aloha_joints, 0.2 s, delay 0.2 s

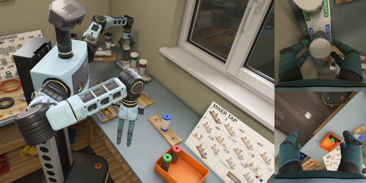R joints 147 59 -123 110 -59 99 135, 401 -266 402, 0 0 -100, 0 100 0, 112, tips 19 -66 131, 19 66 131, -19 66 131, -19 -66 131. L joints 70 103 -89 48 106 -79 -22, 184 775 177, 0 0 -100, -83 -56 0, 60, tips 19 38 131, 19 -38 131, -19 -38 131, -19 38 131. Torso joints 719. Base. Camera 488 -850 1061, -9 77 -63, 98 17 8
[1.217, 1.796, -1.560, 0.840, 1.857, -1.374, -0.388, 0.54, 0.019, 0.038, 0.131, 0.019, -0.038, 0.131, -0.019, -0.038, 0.131, -0.019, 0.038, 0.131, 2.567, 1.035, -2.143, 1.917, -1.029, 1.720, 2.351, 1.00, 0.019, -0.066, 0.131, 0.019, 0.066, 0.131, -0.019, 0.066, 0.131, -0.019, -0.066, 0.131, 0.719, 0.000, 0.000, 0.000]

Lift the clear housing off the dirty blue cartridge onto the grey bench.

[1.300, 1.801, -1.600, 0.848, 1.814, -1.387, -1.443, 0.54, 0.019, 0.038, 0.131, 0.019, -0.039, 0.132, -0.019, -0.038, 0.131, -0.019, 0.039, 0.131, 2.567, 1.035, -2.143, 1.916, -1.029, 1.721, 2.351, 1.00, 0.019, -0.066, 0.131, 0.019, 0.066, 0.131, -0.019, 0.066, 0.131, -0.019, -0.066, 0.131, 0.718, 0.000, 0.000, 0.000]
